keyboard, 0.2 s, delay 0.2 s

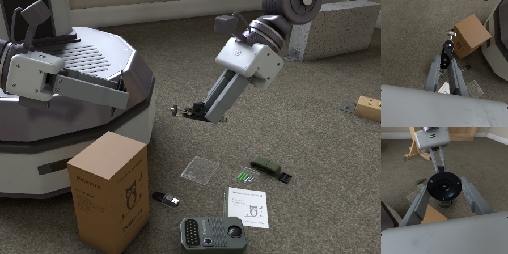R -88 241 451, 94 31 12, 22 -30 -93, 69. L 37 294 479, -55 74 -38, -36 20 91, 19. Camera 580, 3 54 84, 100 -5 0

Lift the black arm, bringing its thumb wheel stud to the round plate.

R> d1 x6 L> a9 r3 s1 e1 x10
